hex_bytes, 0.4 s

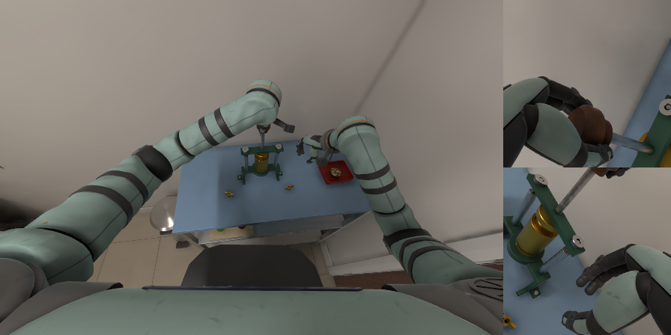R 181 450 353, 0 100 0, -45 0 89, 29, tips 13 19 104, 20 60 105, 5 61 105. L 38 383 422, -10 99 11, -23 9 -97, 28, tips 12 -18 105, 21 -59 105, 6 -58 105. Base. Camera 684, 0 82 57, 100 0 0

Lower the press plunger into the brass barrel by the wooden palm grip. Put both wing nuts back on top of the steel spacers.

800800800800800800A348008008008008008008008008008207FA850800800800D73800800800800800800800800800800800800
